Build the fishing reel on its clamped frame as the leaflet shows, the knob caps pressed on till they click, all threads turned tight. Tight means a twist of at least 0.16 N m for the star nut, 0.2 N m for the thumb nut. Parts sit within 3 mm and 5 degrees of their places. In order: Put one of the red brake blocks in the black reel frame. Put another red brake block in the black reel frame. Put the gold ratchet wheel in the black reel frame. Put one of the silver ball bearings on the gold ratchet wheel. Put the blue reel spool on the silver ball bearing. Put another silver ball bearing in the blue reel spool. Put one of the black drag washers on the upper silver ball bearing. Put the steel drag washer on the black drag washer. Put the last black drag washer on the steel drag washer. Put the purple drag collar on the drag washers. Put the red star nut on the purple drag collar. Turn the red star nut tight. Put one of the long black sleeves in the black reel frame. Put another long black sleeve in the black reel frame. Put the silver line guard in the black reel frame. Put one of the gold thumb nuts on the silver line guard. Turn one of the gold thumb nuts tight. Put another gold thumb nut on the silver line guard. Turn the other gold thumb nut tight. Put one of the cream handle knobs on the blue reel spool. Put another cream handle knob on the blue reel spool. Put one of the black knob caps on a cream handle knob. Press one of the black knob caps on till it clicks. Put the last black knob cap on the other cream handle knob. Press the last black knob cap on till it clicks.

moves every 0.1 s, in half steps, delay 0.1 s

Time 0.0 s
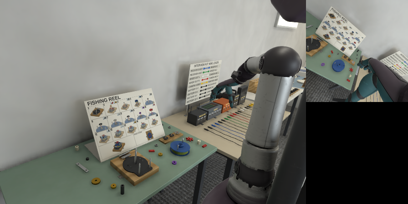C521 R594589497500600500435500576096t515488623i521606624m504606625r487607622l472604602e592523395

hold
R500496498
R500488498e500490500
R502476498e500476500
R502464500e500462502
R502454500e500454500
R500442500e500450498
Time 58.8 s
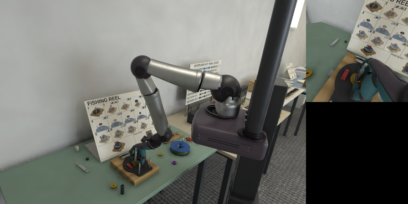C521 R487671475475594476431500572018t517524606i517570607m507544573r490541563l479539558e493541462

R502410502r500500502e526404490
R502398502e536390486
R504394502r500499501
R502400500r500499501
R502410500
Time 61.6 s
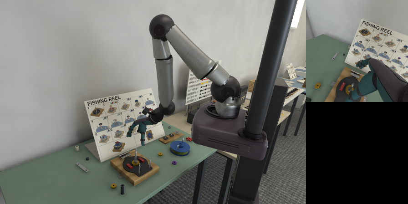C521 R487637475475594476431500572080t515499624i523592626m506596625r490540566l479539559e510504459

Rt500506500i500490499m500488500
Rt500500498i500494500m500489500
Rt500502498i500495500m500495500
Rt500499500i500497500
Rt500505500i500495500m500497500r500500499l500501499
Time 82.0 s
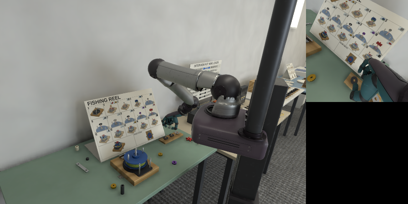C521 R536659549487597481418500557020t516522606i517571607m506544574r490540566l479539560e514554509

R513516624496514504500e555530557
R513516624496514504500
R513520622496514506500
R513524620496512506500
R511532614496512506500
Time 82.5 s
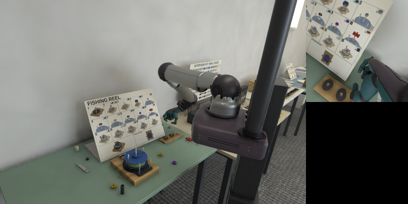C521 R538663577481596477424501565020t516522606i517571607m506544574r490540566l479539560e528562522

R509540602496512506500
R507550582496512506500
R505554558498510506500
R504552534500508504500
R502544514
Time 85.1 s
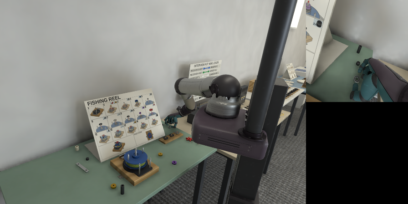C521 R541683597475594476430500572021t516522606i517571607m506544574r490540566l479539560e549581529

hold
hold
hold
Rt501505500i501495500
hold
Ri501495500
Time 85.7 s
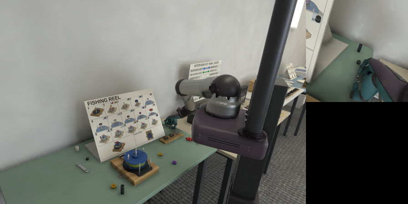C521 R541684597475594476430500572015t517526606i517568607m506544574r490540566l479539560e549582529

Ri500495500
Rt500501500i500495500
Rt500502500i500495500
Rt500503500i500495500
Rt500504500i500495500
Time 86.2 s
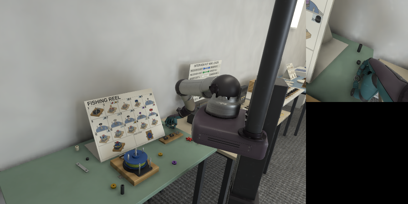C521 R541684597475594476430500572009t517529607i518562608m506544574r490540566l479539560e549582529

Rt500501499i500499499
R502498498498500500500t501503498i501497498m500500498r500500498l500500498
Rt501505497i501494496m500500497r500500497l501500497
R500498498m500500497r500500497
Rt499503498i501494497m500500497r500500497l501501497
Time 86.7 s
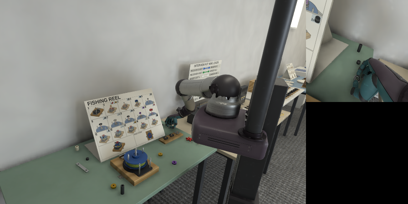C521 R541684597475594475430501572008t518530607i518562608m506544571r490540564l479539557e550583529

Rt499501499i501496498m500500497r500500497
Ri501497498m500500497r500500497l500500498
R502486498m500500497r500501498l500501498e490496496
R500466496
R498438488
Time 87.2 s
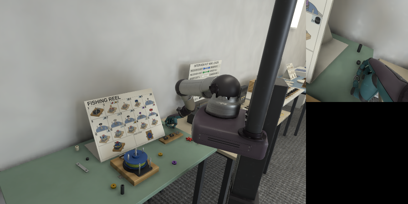C521 R541682597475594475430501572008t518530607i518562608m506544567r490541560l479541554e548581529

R494418474502498500500
R489408452500496500500
R481410426500496500500i500496499r500501499
R475424404498496500500t499502498i500495498m500501499
R471440388500496500500t499503498i501495498m500501498r499501498l500500499
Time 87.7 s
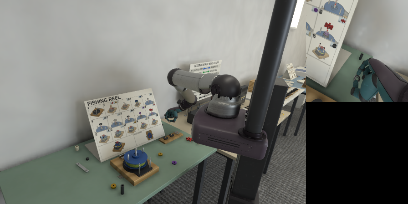C521 R538664586475594476429500571009t518530607i518562608m506544566r490541559l479541553e533564524

R469456378498494500500i501494497m500501498l500501498
R469468374t499504498m500500498r500501498e429454443
R469476372498494500500i501493496r500501498e435462441
R467480372m500500499l500500499e435466435
R465480372498494500500
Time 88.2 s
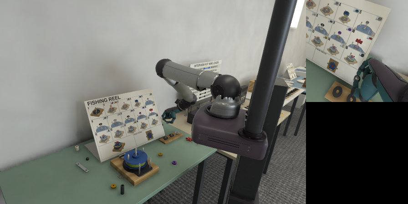C521 R531657559476594475427500569009t518530607i518562608m506545563r490543556l478542551e517552512

R463480374
R461482376498496502500
R457482378500496502500e453466425
R453480377500496500500e453466415
R451480379498494500500e455462412
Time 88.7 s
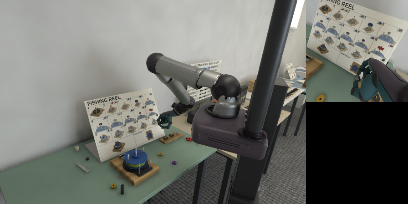C521 R521653532476594474425499566009t518530607i518562608m506545563r490543556l478542551e505544496

R447478381e463454412
R443480385498496500500e469452408
R439480387500496500500e473450400
R435480389500496500500e481448394
R433480391500496500500t499502498i501495498e489448392
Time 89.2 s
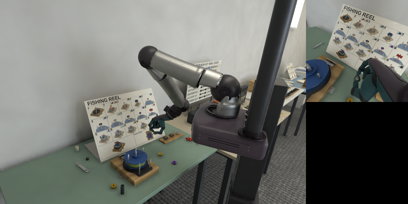C521 R508648507478594473423500564009t518530607i518562608m506545563r490543556l478542551e498533474

R431480391498496500500i501496498e497446390
R433480393498496500500t499501498l500500501e503446390
R435484397500496500500i500497498m500500501r500500501e511450394
R439490405500496500500m500500502r500500502l501499502e515460408
R447498417500496500500m500499503r500499502e513472420
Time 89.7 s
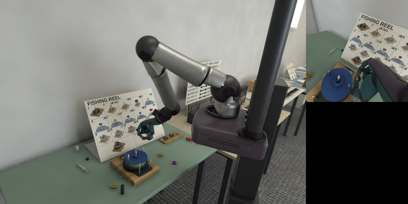C521 R492645483479594472421500562009t517530606i518562608m506545564r490542557l478541552e499522451

R461506438i501497499e507492440
R474518460
R488522480
hold
hold
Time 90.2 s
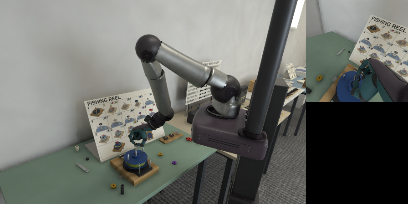C521 R486648474479594472421500561009t517530606i518562608m506544566r490542558l479541553e499522442

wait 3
R502500502
R504500504
hold
R504500504
hold
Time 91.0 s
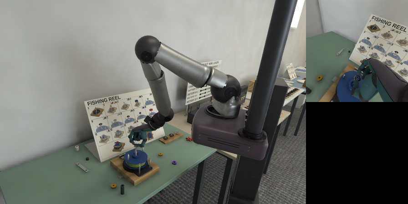C521 R486648475479594472421500561009t517530606i518562608m506544566r490542558l479541553e498523443

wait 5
R502500500
R502502500
R502506498
R502508500
R502510500
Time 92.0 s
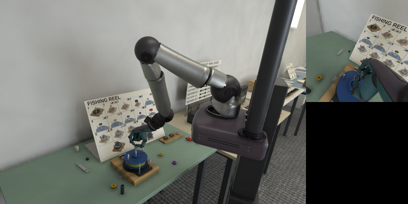C521 R486649474479594472421500561009t517530606i518562608m506544566r490542558l479541553e498524443

R502512502
R504514502
R504514502
R504512500
R502512500
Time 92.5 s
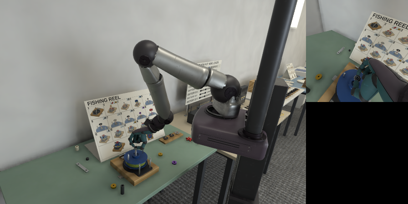C521 R486652475479594472421500561008t517530606i518562608m506544566r490542558l479541553e496528443

R502512500
R502514502t501501500m500500501r500500501l500500501
R502512502
R502512500
R504512500
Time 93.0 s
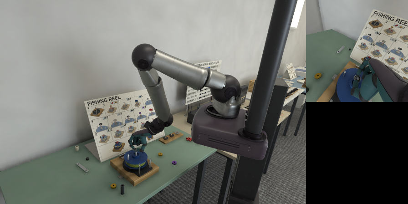C521 R486655475479594472421500561008t518530607i518562608m506544567r490542559l478541554e495531444

R504514500
R502514500
R502514500
R502514500
R502512502e496518494
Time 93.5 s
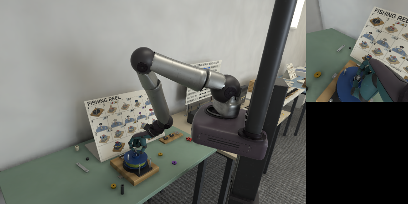C521 R486658474479594472421500561008t518530607i518562608m506544567r490542559l478541554e494533444

R502512502
R504512502
R504514500
R502510500
R502506500
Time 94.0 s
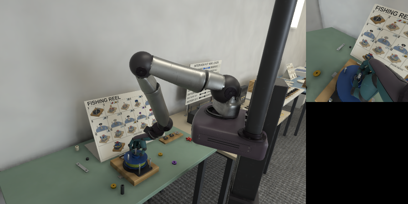C521 R486661474479594472421500561008t518530607i518562608m506544567r490542559l478541554e493537443

Rt499501499
Ri500496498m500500499r500500499
Rt499502498i500495498m500501498r500501498l500500499
R502498502t499503498m500501497l500501498
Rt499504498i501494498r500501498
Rm500500498l500501498
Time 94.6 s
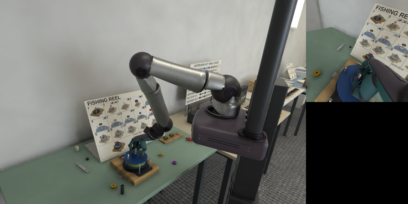C521 R486661474479594472421500561009t518530607i518562608m506545565r490542558l478541552e493538443

Ri501494497r500501499
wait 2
Rt499503498
Rt500502499i501497499
Rt500499500i500501500
Rt500497500i500503500
R502500500t499495500i499505500
Rt499495500i499507500m500499503r500498502l500499502
Rm500500506r500499504
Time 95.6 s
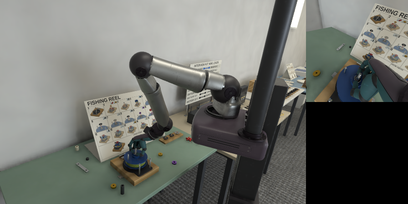C521 R486661475479594472421500561015t517526607i518566608m506545563r490543557l478542551e493538443

Rm500500506r500498506l501498505
R504496500t499495500i499505500m500500506l501499503
R504474502t498493500i499508500m500499505r499500503
R504450504t499494500r500500502l500500502
R514436522500498500500m500500502r500500502
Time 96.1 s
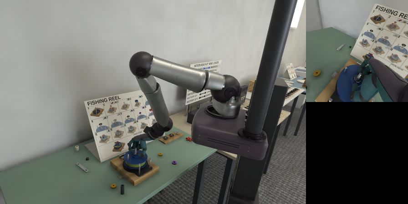C521 R486660474479594472421500561024t516520607i516574608m506544572r490541563l478540556e494537443

R528440544500496500500
R545464573502492500500r500500502l500500502e503486562
R555490593502490500500r500499501e493522582
R563512605502488498500r500499501e489550596
R563522607500488498500e493560606
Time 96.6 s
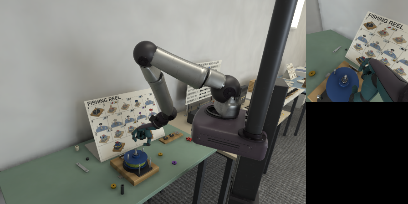C521 R494651487480594472418500557029t516517607i516578608m506544574r490540566l478540559e495532457

R565526605500488498500l501499501e499566604
R565526605502488500500
R565528605502488500500
R565528605502488500500e523562602
R565528605502488500500e529564596
